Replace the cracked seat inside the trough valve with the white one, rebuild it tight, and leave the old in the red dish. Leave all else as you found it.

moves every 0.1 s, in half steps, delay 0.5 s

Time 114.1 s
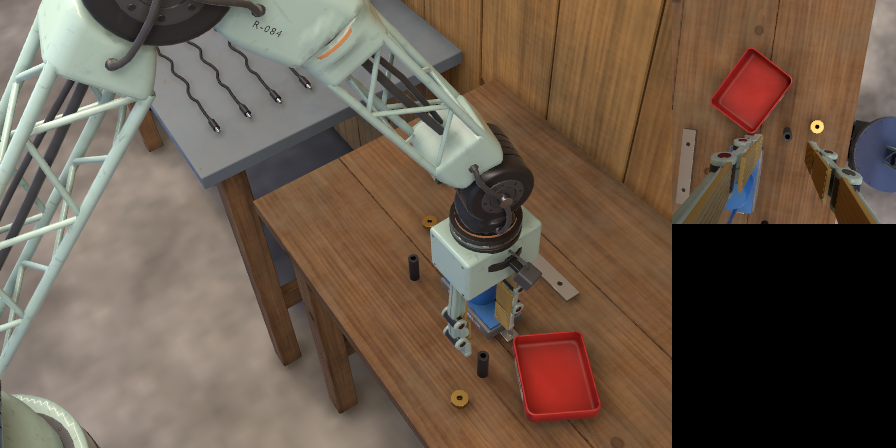C550 R525751410501600500414501448066e454574386

R504562552
R503574524
R500570508
R500552500
R500534500
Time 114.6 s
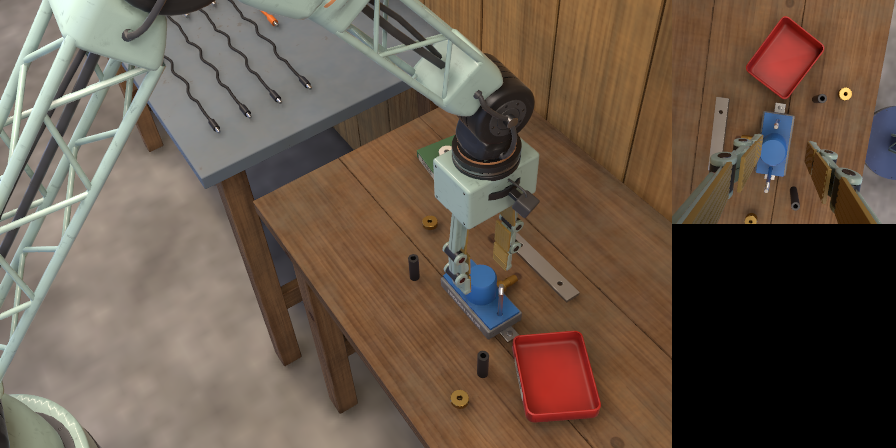C550 R527752435500600499414499448066e455580401

hold
hold
hold
hold
R500502500500500500476
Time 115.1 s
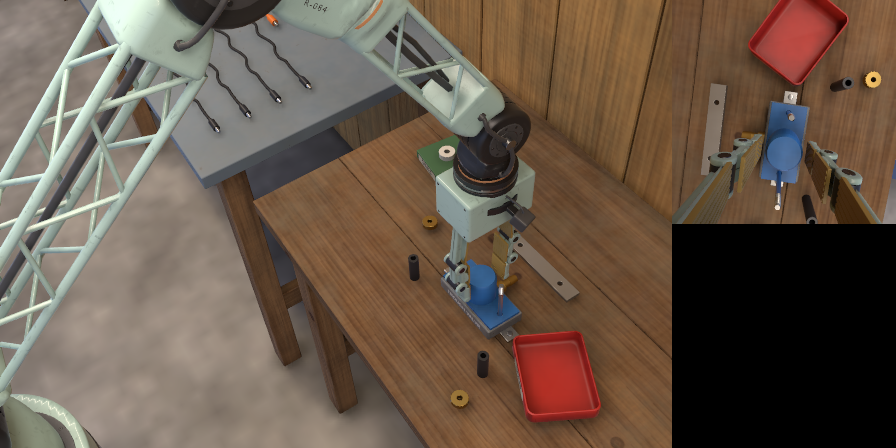C550 R527767438500600500414500448066e463589406

hold
hold
hold
hold
hold
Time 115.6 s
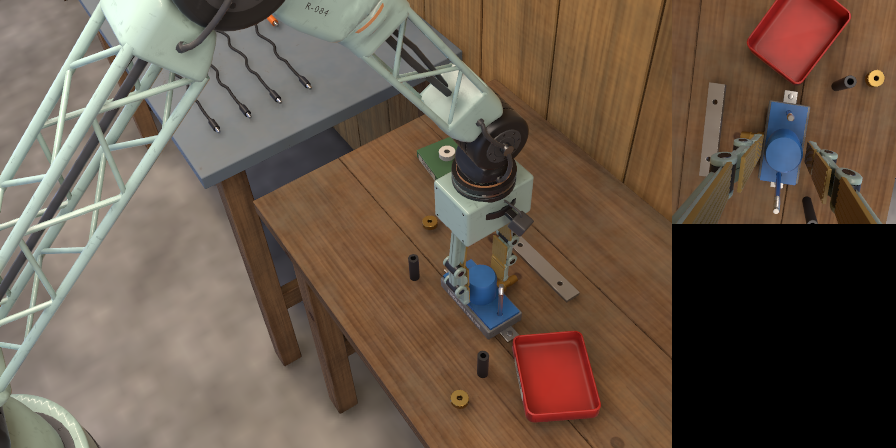C550 R527767438500600500414500448065e463589406

R500494500
R500478500
R500454500
R500424500
R500402500
R500392498
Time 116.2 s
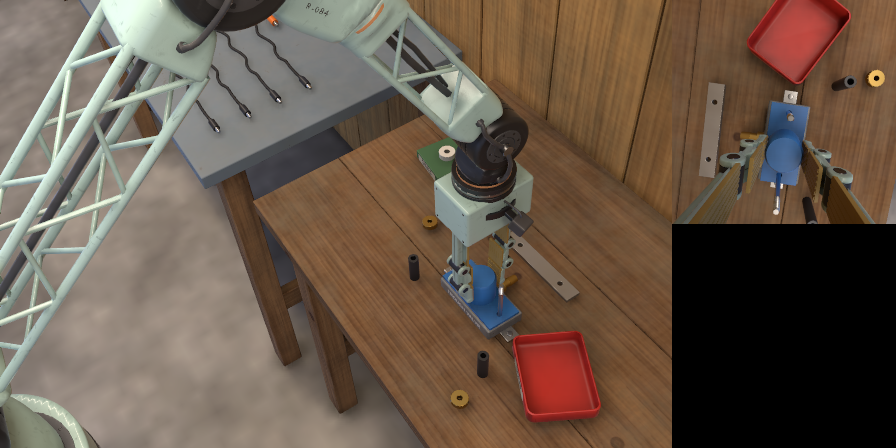C550 R527767438500600500414500448050e463589406

R496402496
R484430491
R467466482
R444510467
R428542457
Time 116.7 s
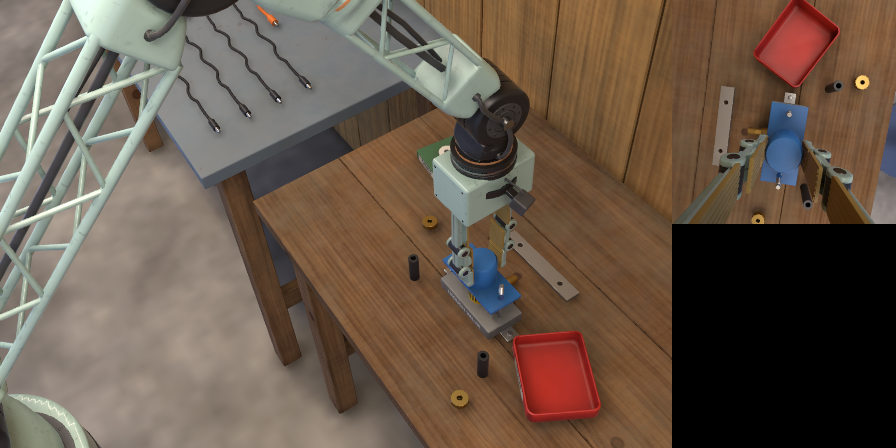C550 R527750438501600500414501448050e453578401

R424564456
R430576459
R444590467
R461600476
R479596487
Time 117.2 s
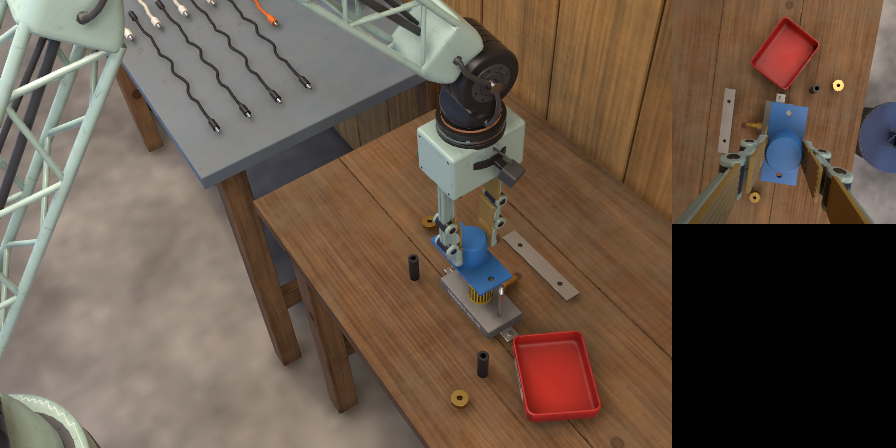C550 R517742431501600501414501448050e444570396

R494580496
R500554500
R502532500
R500512500
hold
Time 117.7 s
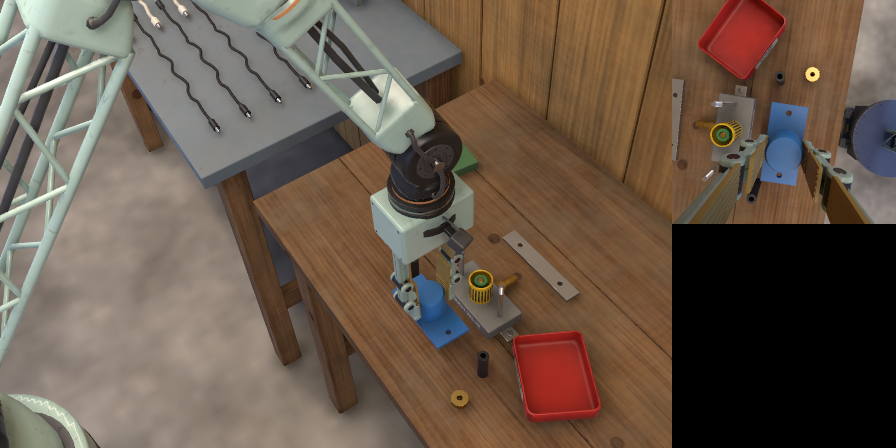C550 R504765424500600500414500448050e452577399

hold
R500500500500500500510
hold
hold
hold
